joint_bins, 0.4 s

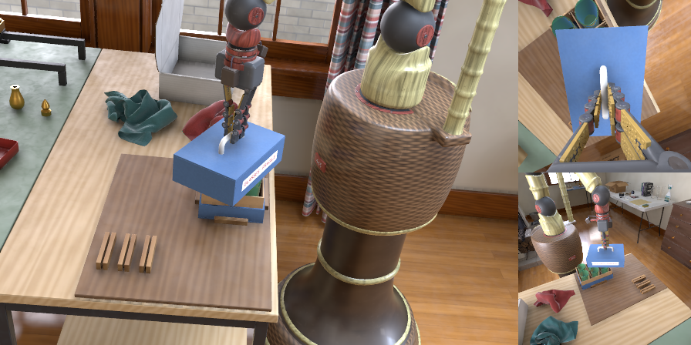R joints -12 1 35 103 0 40 -29, 496 104 1010, 1 1 -100, -65 76 0, 11. Torso joints 261. Camera 928 1211 1729, -34 -75 -57, -93 35 11

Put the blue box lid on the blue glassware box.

146 115 131 143 128 123 54 15 128
